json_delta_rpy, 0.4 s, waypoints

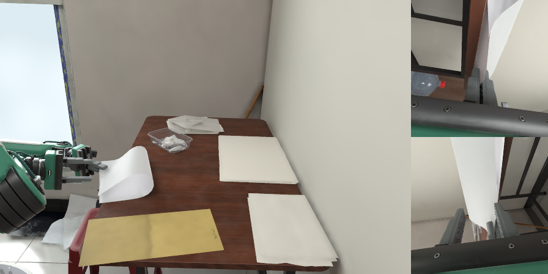R 441 -238 44, 90 -41 -17, -21 -5 -98, 46. L 510 -200 9, 28 -96 1, -1 0 100, 2. Camera 66 -1112 543, 66 64 -39, 71 -71 3

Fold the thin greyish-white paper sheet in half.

{"right": {"position": {"x": 6.7, "y": -1.4, "z": 42.6}, "rotation": {"roll": -10.5, "pitch": 20.0, "yaw": 11.1}, "grip": 0.59}, "left": {"position": {"x": 0.0, "y": -0.1, "z": -0.2}, "rotation": {"roll": 0.0, "pitch": -0.1, "yaw": 0.0}, "grip": 0.00}}
